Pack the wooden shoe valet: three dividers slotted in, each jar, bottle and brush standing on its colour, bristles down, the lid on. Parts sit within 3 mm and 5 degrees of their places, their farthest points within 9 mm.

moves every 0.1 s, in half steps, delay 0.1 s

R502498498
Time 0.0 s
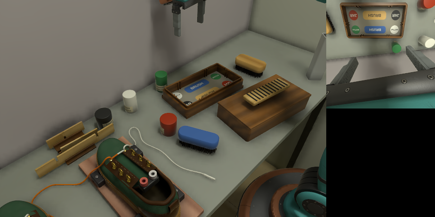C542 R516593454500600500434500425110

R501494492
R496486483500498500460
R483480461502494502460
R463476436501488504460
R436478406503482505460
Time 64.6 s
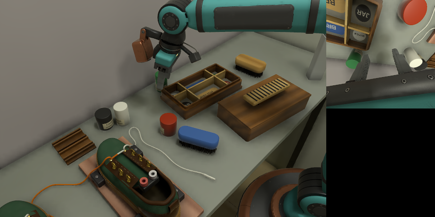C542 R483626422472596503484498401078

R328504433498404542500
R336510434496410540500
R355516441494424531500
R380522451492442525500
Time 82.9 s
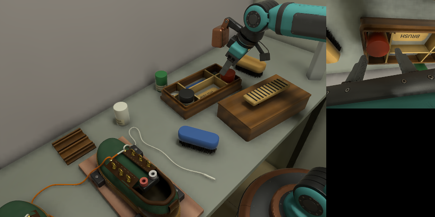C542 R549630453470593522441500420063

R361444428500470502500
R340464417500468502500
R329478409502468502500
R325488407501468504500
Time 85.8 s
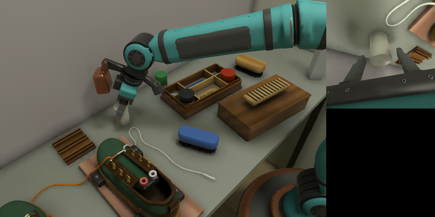C542 R457642411460592502494500400070

R502500500
R504498501500500500471
hold
hold
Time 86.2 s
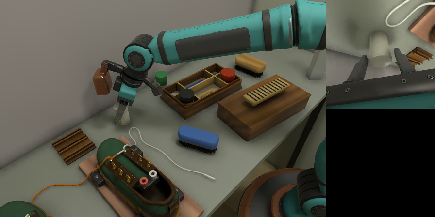C542 R457642411460592502494500400045

hold
hold
R502496500500500502496
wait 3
R502486500
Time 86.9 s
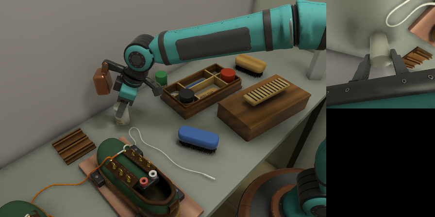C542 R457642411459591502494500400044

R504472501
R506444503500502500500
R511418506500506500500
R524388516500514500500
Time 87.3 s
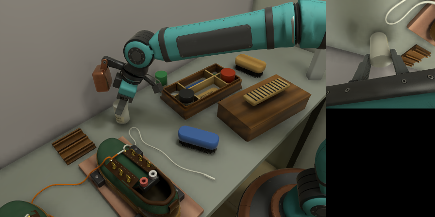C542 R457636411459591503493500400044

R541374526500522500500
R574386547500534500500
R606412567500544500500
R632448583500554500500
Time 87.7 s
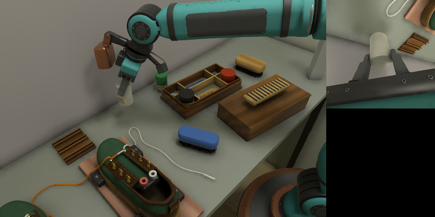C542 R466619416460591508478499402044

R647472591502558500500
R650492594502558500500
R649504592502556498500
R630514581500546498500
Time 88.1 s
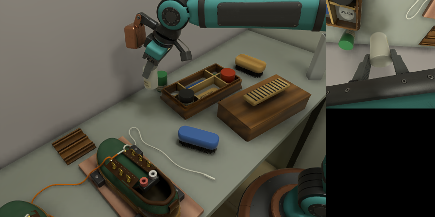C542 R491617432465591521447499415044

R608522566500534498500
R572526545500522498500
R545528527
R521522511
